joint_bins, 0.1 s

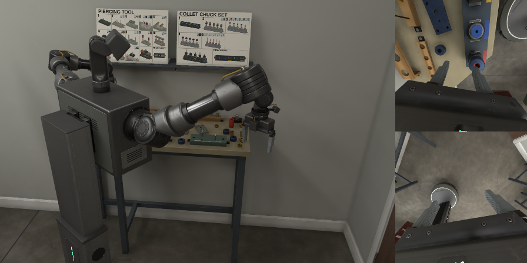R joints -33 131 31 111 -69 28 138, 453 -443 317, 0 0 -100, 0 -100 0, 110. L joints 111 73 -124 105 -74 -2 -130, 433 542 143, 8 6 -100, -94 -33 -9, 55. Torso joints 864. Base. Camera -645 -1126 1032, 65 60 -46, 68 -73 1

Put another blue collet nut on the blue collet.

128 128 128 128 128 128 128 255 118 125 130 121 138 118 159 128 128 128 128 128
